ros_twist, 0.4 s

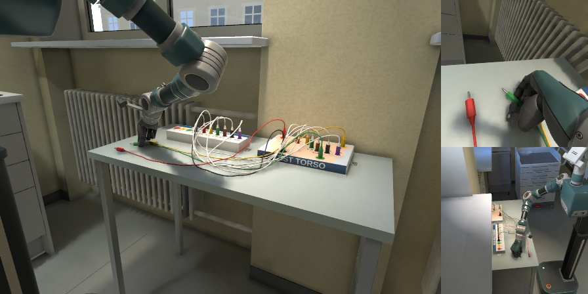R 436 89 -4, -17 17 -97, 69 73 0, 4, tips 17 33 106, 18 60 108, 7 44 74, -10 40 66, -22 39 60. Base. Camera -282 -678 338, 82 47 -32, 50 -87 1

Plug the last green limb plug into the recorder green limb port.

twist: {linear: {x: 0.000, y: 0.000, z: 0.000}, angular: {x: 0.00, y: 0.00, z: 0.00}}
gripper: {position: 0.000}
thumb: {thumb_x: 0.005, thumb_y: 0.039, thumb_z: -0.020}
index: {index_x: 0.008, index_y: -0.035, index_z: -0.019}
middle: {middle_x: 0.000, middle_y: 0.000, middle_z: -0.012}
ring: {ring_x: 0.000, ring_y: 0.000, ring_z: -0.011}
little: {little_x: 0.002, little_y: 0.000, little_z: -0.013}
cmd_vel: {linear: {x: 0.000, y: 0.000}, angular: {z: 0.000}}
